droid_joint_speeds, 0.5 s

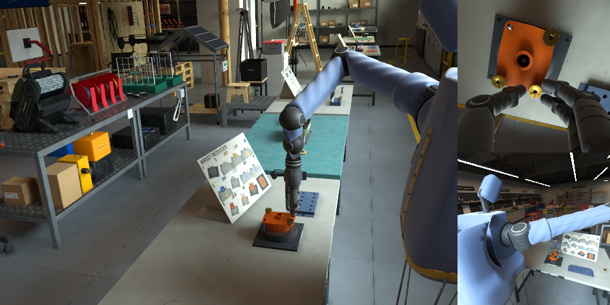R joints 109 57 -125 132 -69 -5 -122, 541 -325 108, 1 1 -100, 22 -97 -1, 26, tips 0 -25 177, 15 24 178, -15 23 178. Torso joints 772. Base. Camera 282 1134 871, 31 -89 -33, -95 -31 -5

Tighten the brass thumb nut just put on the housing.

[-0.01, -0.01, -0.02, -0.01, 0.01, 0.00, -0.73, 0.89, 0.000, 0.014, -0.003, 0.000, -0.008, -0.001, 0.000, -0.011, -0.003, 0.000, 0.000, 0.000, 0.000]
